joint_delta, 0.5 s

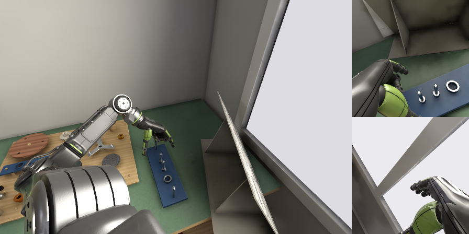R joints 101 57 -57 121 -93 101 -128, 404 -208 384, 0 0 -100, 98 18 0, 96, tips 15 -12 123, 21 106 124, 4 106 125, -13 107 122, -28 104 102. L joints -30 50 47 102 94 -83 -26, 299 465 86, -11 -34 -93, -95 31 0, 72, tips 15 12 123, 16 -106 123, 6 -44 74, -10 -41 66, -22 -39 59. Torso joints 463. Base. Head 52 38. Camera 74 69 595, 48 62 -62, 79 -62 0

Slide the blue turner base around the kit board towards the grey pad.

Rt500500500 L627581379216581458373500t500501500i500500500m500500500r500500500l501500499 B500500500 E500500
